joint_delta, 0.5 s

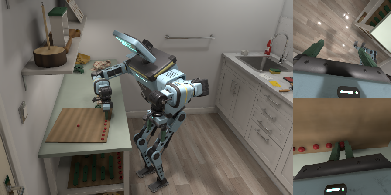R joints 106 9 -82 92 78 -97 106, 464 26 22, 1 -1 -100, -39 -92 1, 17. L joints 17 114 12 85 114 -92 0, 428 579 214, 0 0 -100, 0 -100 0, 110. Torso joints 396. Base. Camera 1058 1417 977, -49 -73 -47, -84 54 4

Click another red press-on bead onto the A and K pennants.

R523514515516528483503484 L499500500501500501501500 T501 B500500500
